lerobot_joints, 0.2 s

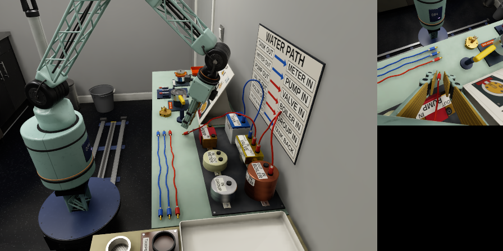R joints 19 35 98 4 68 9, 665 -199 80, -32 19 -93, 51 86 0, 24. Torso joints 31. Camera 554 -1172 701, 10 83 -55, 99 -12 0
{"j1.pos": 19.5, "j2.pos": 35.4, "j3.pos": 97.7, "j4.pos": 4.4, "j5.pos": 68.2, "j6.pos": 8.7, "grip.pos": 14, "t1.pos": 30.6}

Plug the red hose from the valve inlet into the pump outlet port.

{"j1.pos": 19.6, "j2.pos": 35.8, "j3.pos": 98.1, "j4.pos": 4.4, "j5.pos": 67.3, "j6.pos": 8.5, "grip.pos": 14, "t1.pos": 30.5}
